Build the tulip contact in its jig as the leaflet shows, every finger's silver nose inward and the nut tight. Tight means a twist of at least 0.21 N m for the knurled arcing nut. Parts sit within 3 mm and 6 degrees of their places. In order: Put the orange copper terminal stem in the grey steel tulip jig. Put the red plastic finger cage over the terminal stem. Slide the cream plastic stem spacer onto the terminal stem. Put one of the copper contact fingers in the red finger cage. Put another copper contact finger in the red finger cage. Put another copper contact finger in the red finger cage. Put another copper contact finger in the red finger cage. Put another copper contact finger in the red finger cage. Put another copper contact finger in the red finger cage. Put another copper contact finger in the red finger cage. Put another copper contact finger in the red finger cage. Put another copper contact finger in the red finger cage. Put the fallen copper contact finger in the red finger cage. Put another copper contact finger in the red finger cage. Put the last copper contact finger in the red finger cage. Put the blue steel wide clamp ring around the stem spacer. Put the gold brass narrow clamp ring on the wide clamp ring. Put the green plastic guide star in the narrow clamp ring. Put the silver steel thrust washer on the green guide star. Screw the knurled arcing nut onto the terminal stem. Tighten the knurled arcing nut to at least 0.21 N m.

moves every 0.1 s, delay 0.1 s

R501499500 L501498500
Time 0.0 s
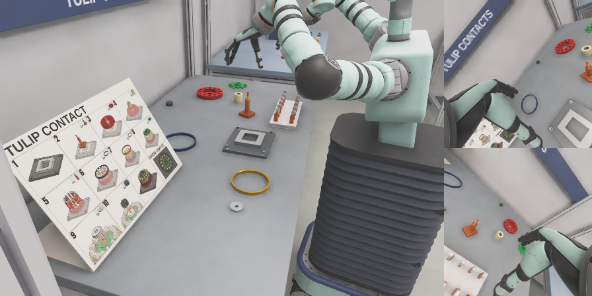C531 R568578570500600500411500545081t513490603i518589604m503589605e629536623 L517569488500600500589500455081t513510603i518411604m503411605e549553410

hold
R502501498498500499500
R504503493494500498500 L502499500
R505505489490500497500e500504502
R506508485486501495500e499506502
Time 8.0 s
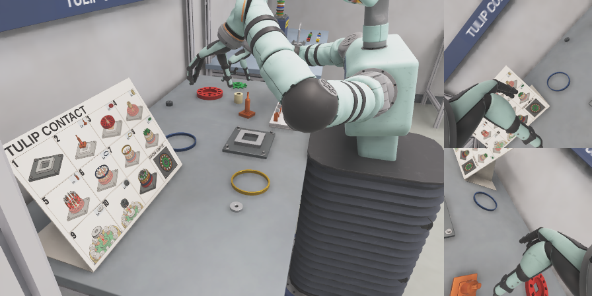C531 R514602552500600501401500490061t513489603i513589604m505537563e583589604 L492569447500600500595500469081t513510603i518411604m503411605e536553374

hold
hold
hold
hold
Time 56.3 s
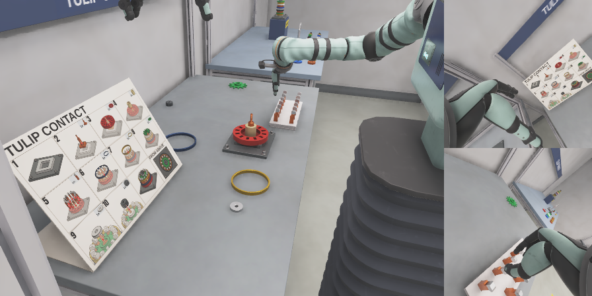C531 R554610543500600499514501599011t513522604i513556605m505536563e626561515 L481516362500600500598500482081t513510603i518411604m503411605e532495292

R527516544501516500500t500503500
R518519529501510500500t500502499i500495499m500500499
R508519513501504500500t500501500i500499500m500501500
R503512504501502500500t500504499i500496499m500500499
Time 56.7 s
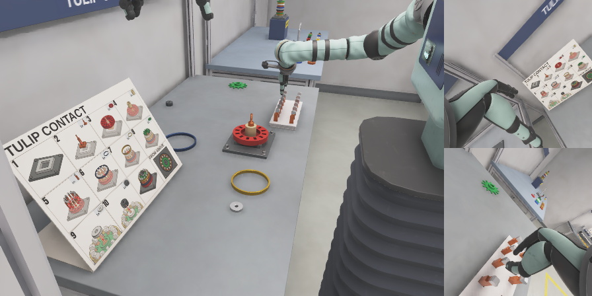C531 R562618557500600499530501595006t513525604i513552605m505536562e626562514 L481515362500600500598500482081t513510603i518411604m503411605e532495292

Rt500509498i501491498m500500498
R501499499t500501500i500499500m501500500
R501499499t500498501i500503501m500500501
hold
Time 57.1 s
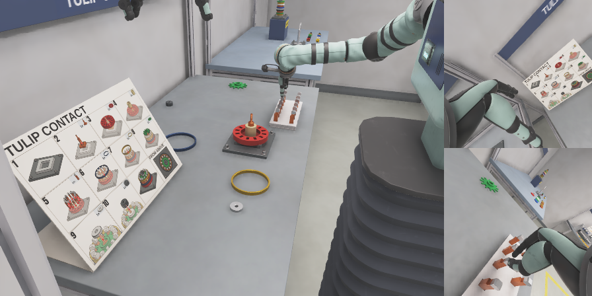C531 R562620557500600500531500595002t513529604i513550605m505536562e626562514 L481516362500600500598500482081t513510603i518411604m503411605e532495292

hold
hold
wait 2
R500498498
hold
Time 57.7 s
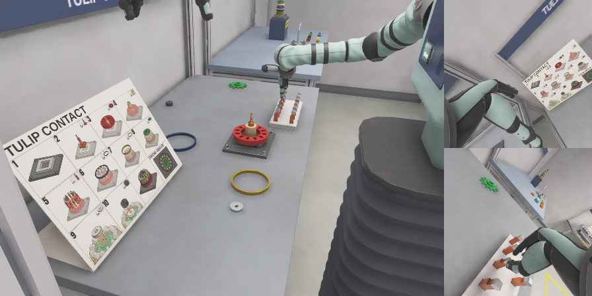C531 R562620557500600500531500595006t513526605i513552605m505536563e626562514 L481516362500600500598500482081t513510603i518411604m503411605e532495292

hold
hold
R501505499501500500500t500505500i500495500
R501510498
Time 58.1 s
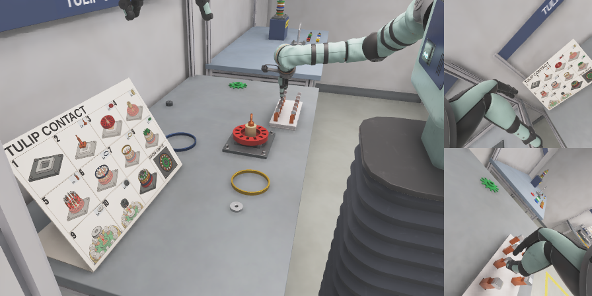C531 R562621557500600500531500595005t513527605i513552606m505536563e626563514 L481516362500600500598500482081t513510603i518411604m503411605e532495292

R501508498t500506500i500495500
R501505499t500505500i501494500
Rt500503499i501496499
Rt500507497i501492496m500500498
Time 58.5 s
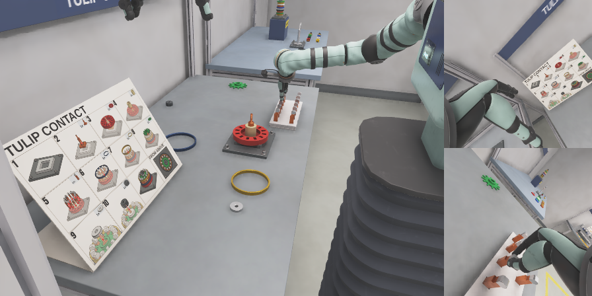C531 R562624556500600501531499595000t513530605i514549607m505536563e625564513 L481516362500600500598500482081t513510603i518411604m503411605e532495292

Rt501509496i502490495m500500497
hold
R501496499t501511497i502490497m500500497
R501488499i501490497
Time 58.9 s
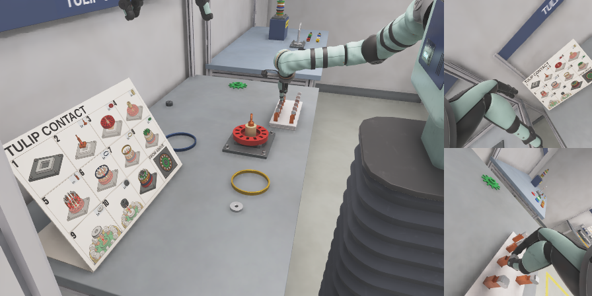C531 R562624556500600501531500595000t513531604i514548605m505536560e626564513 L481516362500600500598500482081t513510603i518411604m503411605e532495292

R501478499501499500500m500500497e503490506
R500466496501495500500
R498457491500489500500
R491460475500476500500m500500497
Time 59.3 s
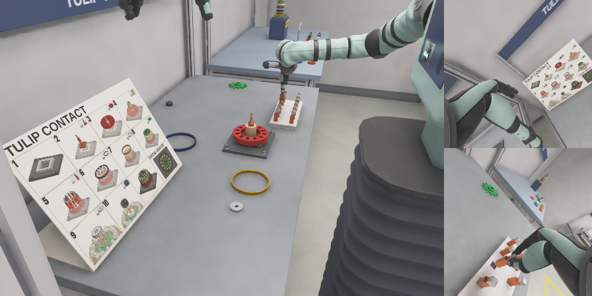C531 R561610555500600501523499597000t513531605i514548606m505537557e630558516 L481516362500600500598500482081t513510603i518411604m503411605e532495292

R485468458500462499500
R483479451499454499500
R482487450499452500500m500500498
R483493452499452500500
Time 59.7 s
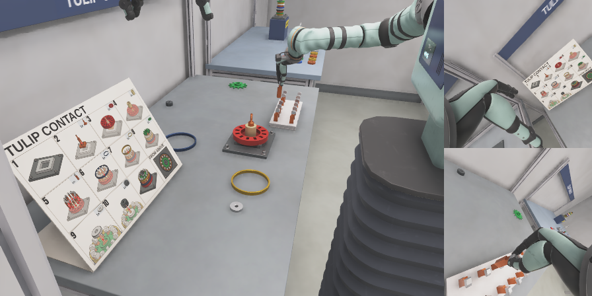C531 R554601535500600502460498592000t513531605i514548606m505537554e638551519 L481516362500600500598500482081t513510603i518411604m503411605e532495292

R484496455499452500500
R484498458499452501500m500501499
R485500459499451501500
R486502461499451500500
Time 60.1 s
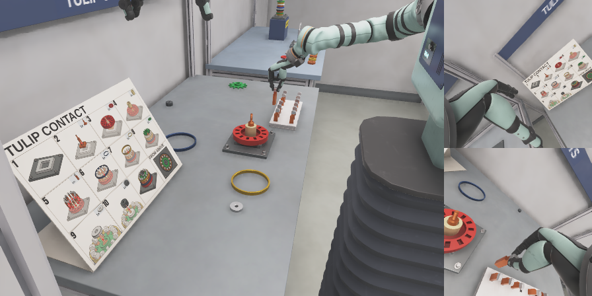C531 R546601516500600501409499541000t513531605i514548606m505537553e640546520 L481516362500600500598500482081t513510603i518411604m503411605e532495292

R487502464499452500500
R488503466498452501500
R488505468499452501500
R488506471499452501500e472513498
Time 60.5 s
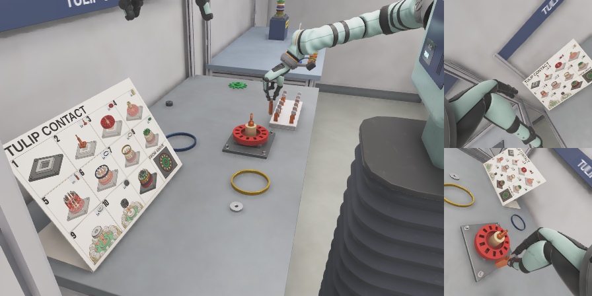C531 R541603502500600501405500470000t513531605i514548606m505538553e632543522 L481516362500600500598500482081t513510603i518411604m503411605e532495292

R489507473499452500500e468521494
R491509475499452500500e463524490
R493510479499454500500e461520488
R495510486500464500500
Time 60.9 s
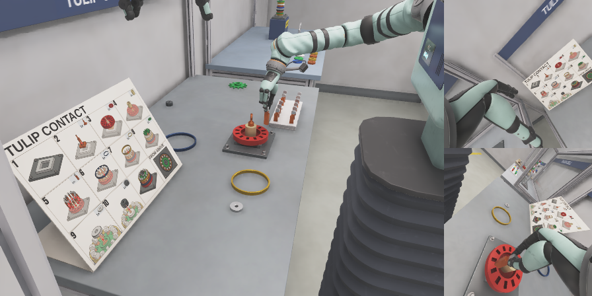C531 R536608491500600500448500415000t513531605i514548606m505538553e618552519 L481516362500600500598500482081t513510603i518411604m503411605e532495292

R497510492500475500500
R500506496500486500500t502510496
R501500498500495500500
R502498499500499500500
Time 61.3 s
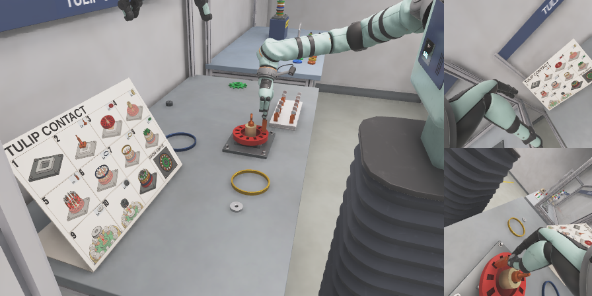C531 R535611489500600499471499404000t513531604i514548606m505538553e611555516 L481516362500600500598500482081t513510603i518411604m503411605e532495292

R501499500
hold
hold
hold
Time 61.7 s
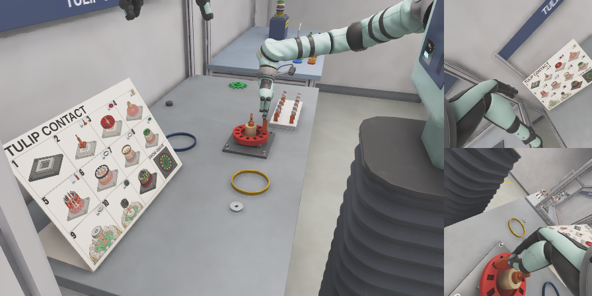C531 R535612489500600499471499404000t513531604i514548606m505538553e611555516 L481516362500600500598500482081t513510603i518411604m503411605e532495292

R501499500499501501500
R502501502497503501500
R502503502496504501500
R501503500
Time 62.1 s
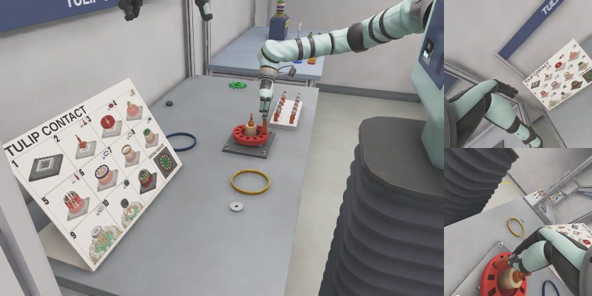C531 R535613490499600496467495406000t513531604i514548606m505538553e612556516 L481516362500600500598500482081t513510603i518411604m503411605e532495292

R501504499
R501504499
R501504499
R501504500
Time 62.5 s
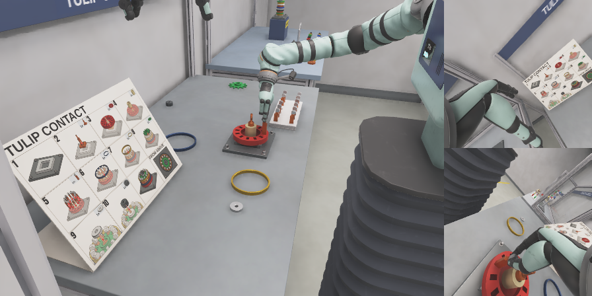C531 R535615490498600495467495406000t513531604i514548606m505538553e612557515 L481516362500600500598500482081t513510603i518411604m503411605e532495292

R501503500
R501503500
R501502500
R501500499
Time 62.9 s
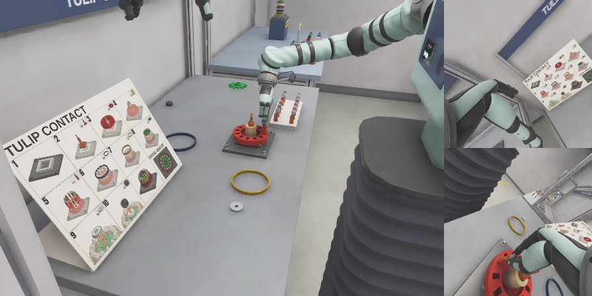C531 R535617490498600495467495406000t513531604i514548606m505538553e612558515 L481516362500600500598500482081t513510603i518411604m503411605e532495292

hold
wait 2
Rt501505499i501495499
Rt500501500i500499500
Rt500499500i500501500
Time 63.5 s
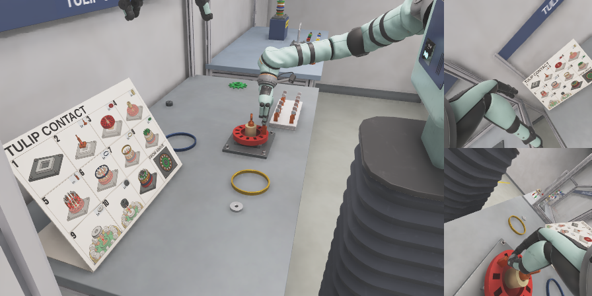C531 R535617490498600495467495406000t513531604i514548606m505538553e612558514 L481516362500600500598500482081t513510603i518411604m503411605e532495292

Rt500498500i500501500
Rt500498499i500502499
Rt500497500i499503500
Rt500497500i499504500
Rt500498500m500500502
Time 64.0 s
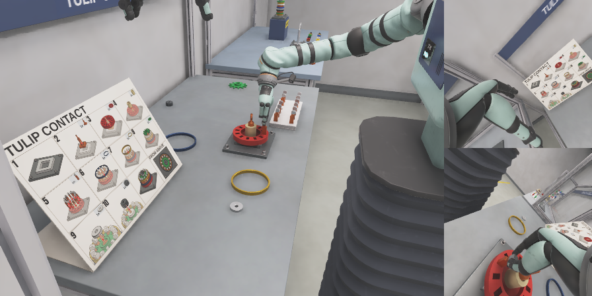C531 R535617490498600495467495406004t513528604i513551606m505538553e612558515 L481516362500600500598500482081t513510603i518411604m503411605e532495292

Rm500500503
Rt500499500m500499504
R501491500i500500499m500499506
R502478502m500500504
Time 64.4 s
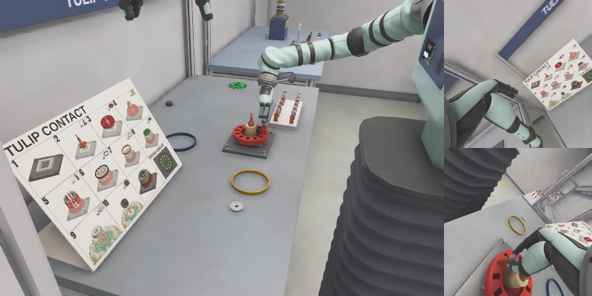C531 R536617490498600495467495406007t513526604i513554606m505537556e612558515 L481516362500600500598500482081t513510603i518411604m503411605e532495292

R507472513m500501503
R514473530501499500500m500500502
R521483545m500500502
R525499553501499499500i500499500
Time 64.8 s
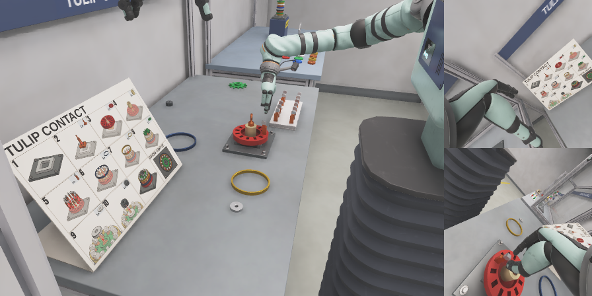C531 R540606499498600497468496405007t513526604i513554605m505537560e618550520 L481516361500600500598500482081t513510603i518411604m503411605e532495292

R525512555502499499500m500500502
R523521554502499499500
R519524544502500499500
R513523527502500499500
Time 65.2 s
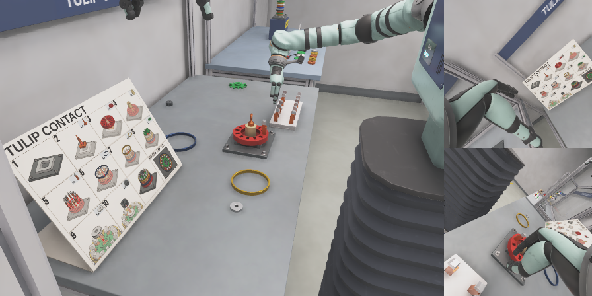C531 R550613523499600498469497405007t513526604i513553605m505537562e619551519 L481515362500600500598500482081t513510603i518411604m503411605e532495292

R507517513
R503508504
R501501500
R501499499
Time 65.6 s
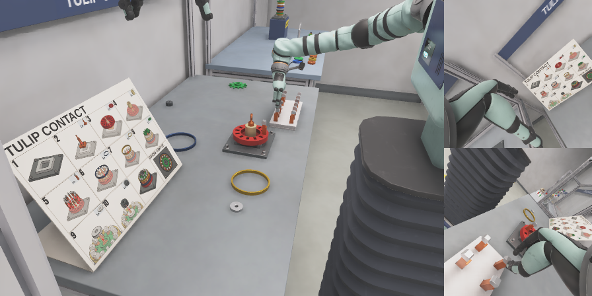C531 R553619528500600499469499405007t513526604i513553605m505537562e617553518 L481516362500600500598500482081t513510603i518411604m503411605e532495292

R501499499501500500500
hold
hold
R501505499t500504500i500496500
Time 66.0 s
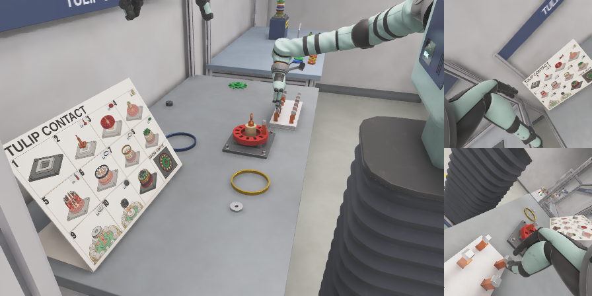C531 R553619528500600500469500405007t513526604i513553605m505537562e617553518 L481516362500600500598500482081t513510603i518411604m503411605e532495292

R501511498501499500500
R501509498t500504500i500496500
R501505499t500504500i501496500
Rt500504500i501496500
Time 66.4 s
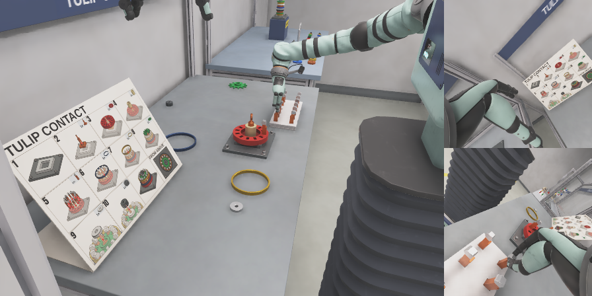C531 R553623528500600500470500405001t513529604i513549605m505537562e616555517 L481516362500600500598500482081t513510603i518411604m503411605e532495292

Rt500501499i500498499
R501499499t500505498i500495498m500500499
Rt501509496i501491496m500500497
Rt501509497
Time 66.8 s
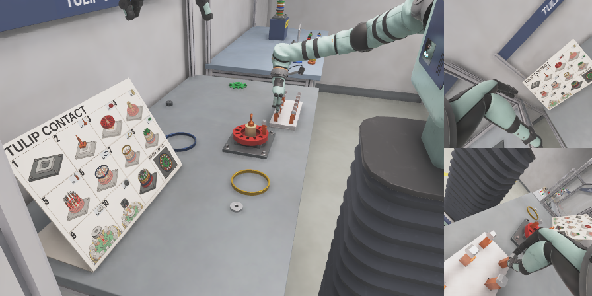C531 R553624528500600500470500405000t513531604i513548605m505537561e616555517 L481516362500600500598500482081t513510603i518411604m503411605e532495292

Rm500500497
R501496499m500500497
R501488499
R499478497500502501500m500500497
R494468486500512501500
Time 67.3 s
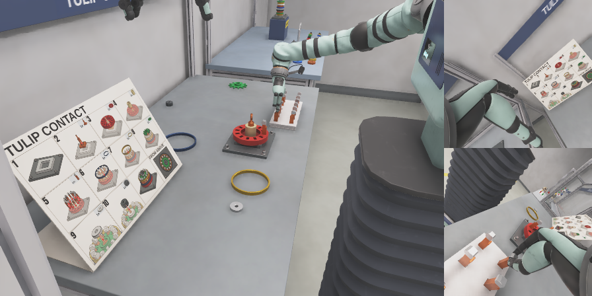C531 R553621528500600501469501405000t513531604i513548605m505537558e618553518 L481516362500600500598500482081t513510603i518411604m503411605e532495292

R488463474500524500500
R485468466499535500500m500500498e530478509
R484477464499544500500e526477508
R486485468499546500500
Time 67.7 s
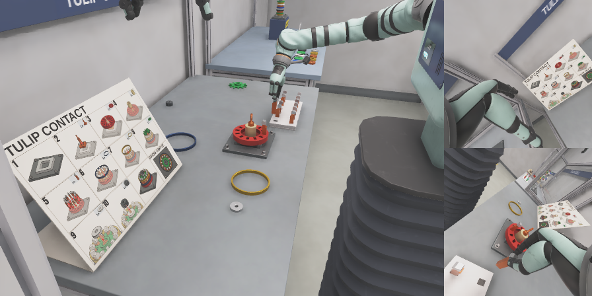C531 R547608517501600502433502426000t513531604i513547605m505537555e630543522 L481516362500600500598500482081t513510603i518411604m503411605e532495292

R488490473499545501500m500500498
R490493477499543502500e505494501
R491494479499541502500e505518495
R492496481499543501500e499535490
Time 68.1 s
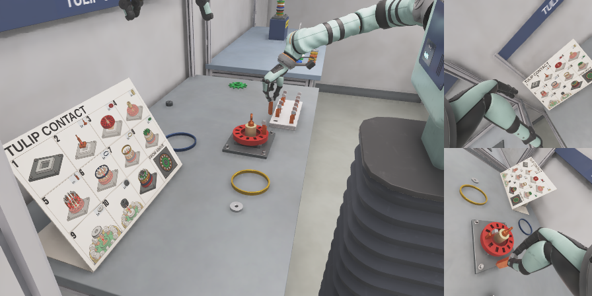C531 R542604506502600500401502483000t513531604i514547605m505537553e633542523 L481516362500600500598500482081t513510603i518411604m503411605e532495292

R492497484500547501500
R492497486501549501500
R493498487501549501500
R494500488501549501500
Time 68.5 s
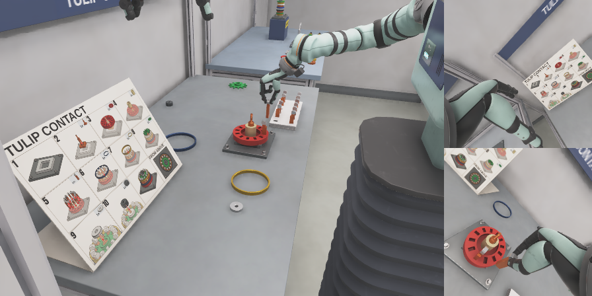C531 R538604499501600498414502551000t513531604i514547605m505537553e625560516 L481515362500600500598500482081t513510603i518411604m503411605e532495292

R495502490502549500500
R496503492502542499500
R498504494502531500500
R500505497501520500500
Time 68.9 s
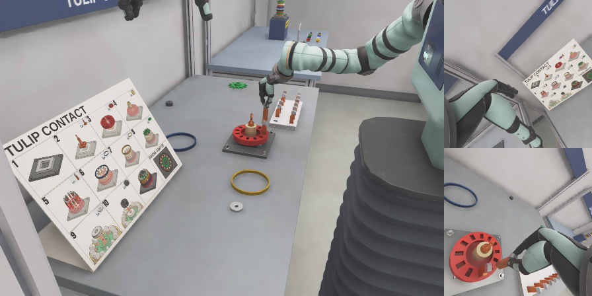C531 R536605495500600499464501593000t513531604i514547605m505537553e612576501 L480516362500600500598500482081t513510603i518411604m503411605e532495292

R501503499501510499500
hold
R501499501501501500500
R501499500
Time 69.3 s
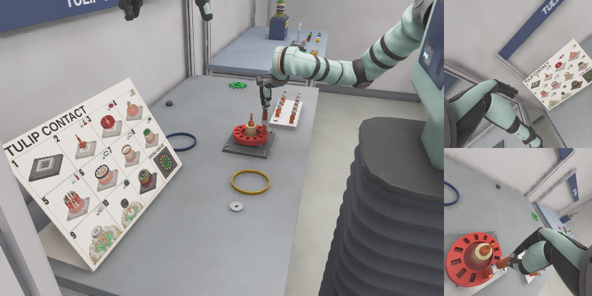C531 R536607495500600500477500597000t513531604i514547605m505537553e610579497 L481516361500600500598500482081t513510603i518411604m503411605e532495292

hold
hold
R500505500501501499500
R500511500502503498500
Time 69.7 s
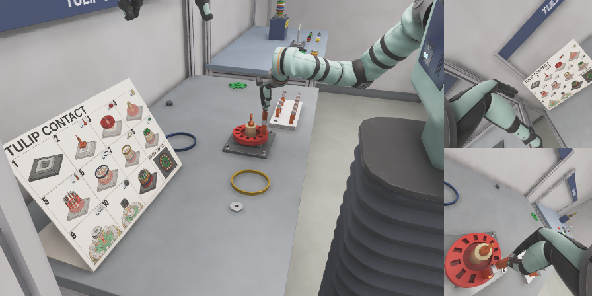C531 R536608495500600501478500598000t513531604i514547605m505537553e610579497 L481516361500600500598500482081t513510603i518411604m503411605e532495292

R500511500502502499500
R500508500
R501504500
R502501500
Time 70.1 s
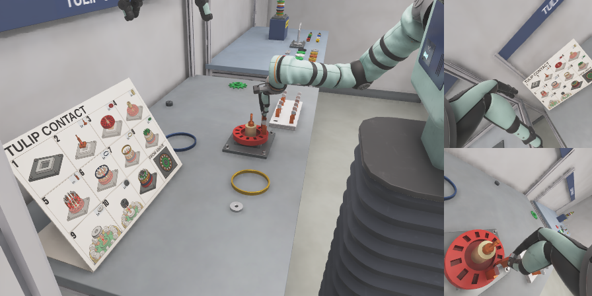C531 R535612495502600502480498598000t513531604i514547605m505537553e609580496 L481516361500600500598500482081t513510603i518411604m503411605e532495292

hold
hold
hold
R501499500
R501501500500500499500
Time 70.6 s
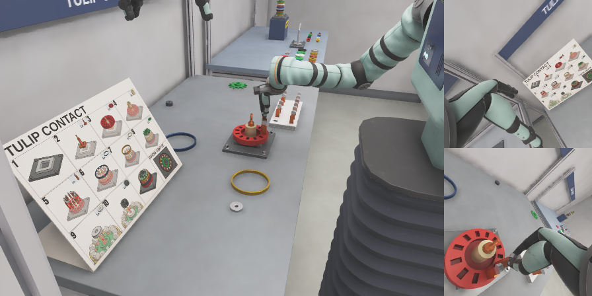C531 R535613495502600502480498598000t513531604i514547605m505537553e610580496 L481516361500600500598500482081t513510603i518411604m503411605e532495292

R501503499
R501504499
R501504500
R501504500
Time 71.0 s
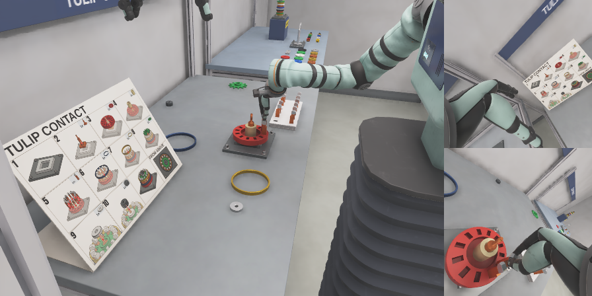C531 R535615495503600502480498598000t513531604i514547605m505537553e609580496 L481516361500600500598500482081t513510603i518411604m503411605e532495292

R501503500
R501503500
R501502500
hold
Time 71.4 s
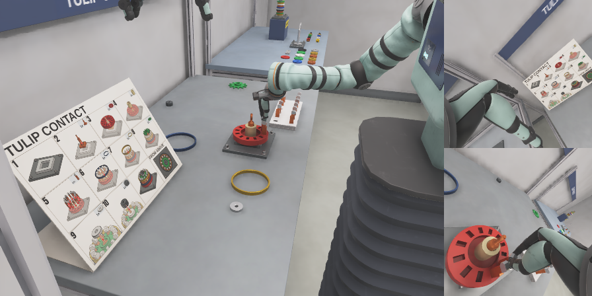C531 R535617495502600502480498598000t513531604i514547605m505537553e610580496 L481516361500600500598500482081t513510603i518411604m503411605e532495292

R501499500
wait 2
Rt501504499i501496499
Rt500501500i500499500
Rt500499500i500501500
Rt500498500i500501500
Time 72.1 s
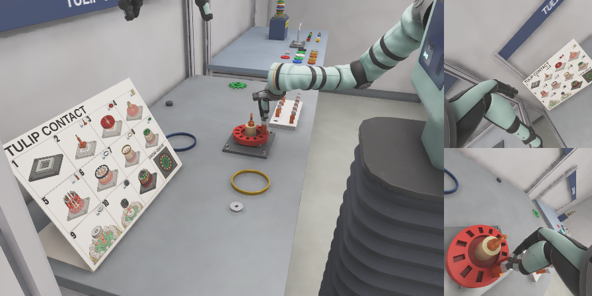C531 R535617495503600502480498598001t513530604i513548605m505537553e610580496 L481516361500600500598500482081t513510603i518411604m503411605e532495292

Rt500498500i500502500
hold
hold
Rt500499500m500500501
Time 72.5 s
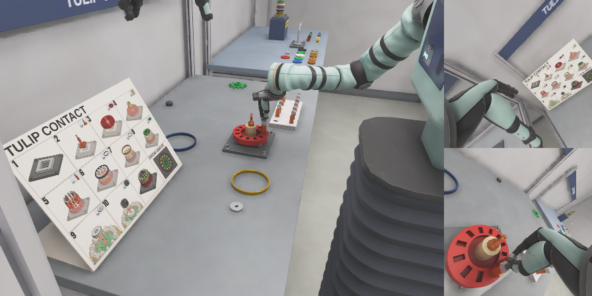C531 R535617495502600502480498598003t513528604i513550605m505537553e610580496 L481516361500600500598500482081t513510603i518411604m503411605e532495292

R502492501
R503480502
R509473511500501500500t500499500i499501500m500500503e506498504
R521474527500503500500t500499500i499502500m500500504e518492514
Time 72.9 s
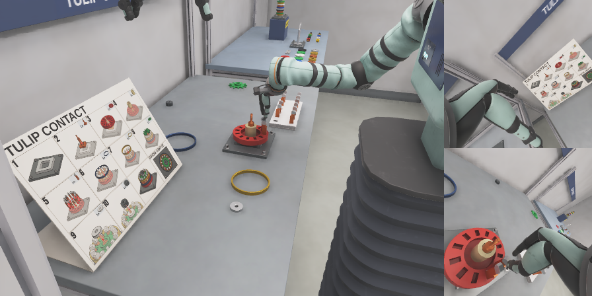C531 R537610497502600502480498598004t513527604i513551605m505537554e611580497 L481516361500600500598500482081t513510603i518411604m503411605e532495292

R530481541500505500500t500499500e529487522
R535490548500506500500m500498504e536482526
R537499551500507500500m500499504e538479524
R536504551500509500500e537478519
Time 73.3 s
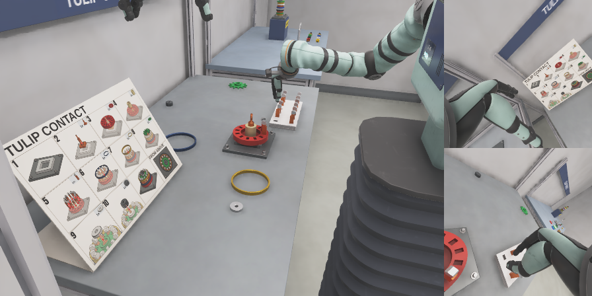C531 R552606517502600501489499599006t513526604i513553605m506535559e627572507 L481516362500600500598500482081t513510603i518411604m503411605e532495292

R536507551500511501500
R536510550500512501500m500501502
R535514548500514501500
R534516546500517501500
